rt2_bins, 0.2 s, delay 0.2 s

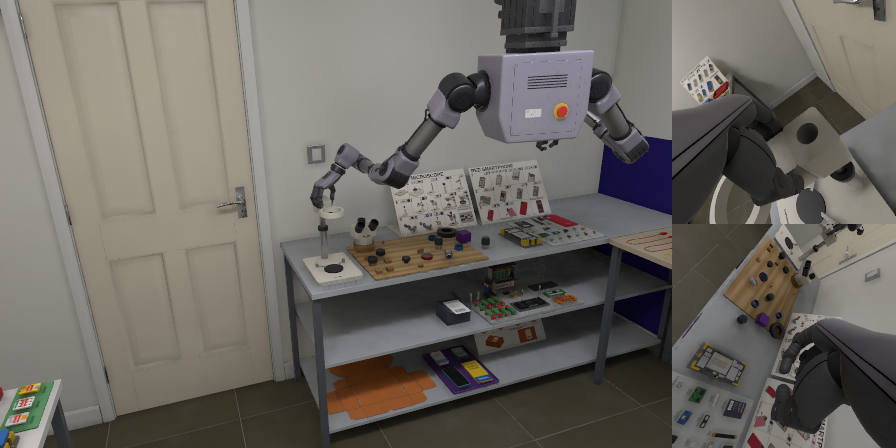R 458 -353 1213, 34 -25 -91, 11 97 -23, 4, tips 15 33 108, 22 60 109, 5 44 74, -11 40 66, -27 38 59. L 458 612 1059, 0 0 -100, 19 -98 0, 44, tips 16 -20 124, 23 -78 125, 5 -78 125, -13 -75 122, -33 -72 110. Base. Camera -1467 825 1639, 94 -13 -33, -15 -99 -5

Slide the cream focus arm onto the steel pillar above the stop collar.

0 128 128 128 128 128 128 244 128 128 128 128 128 128 128 128 128 128 128 128 128 128 128 126 128 125 130 119 124 179 128 128 128 128 128 128 128 128 128 128 128 128 128 128 128 128 128 128
